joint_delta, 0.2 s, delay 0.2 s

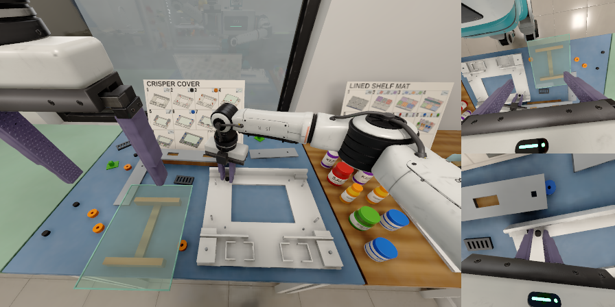R joints 85 3 -96 69 -92 82 -95, 498 22 23, 0 0 -100, -33 -94 0, 24. L joints 130 49 -88 122 130 -102 78, 291 181 310, 0 0 -100, 1 100 0, 128. Torso joints 376. Base. Camera 151 1 498, 71 2 -71, 2 -100 0

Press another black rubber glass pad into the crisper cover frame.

R565501541499544565494500 L413599475528406492344452 B500500500
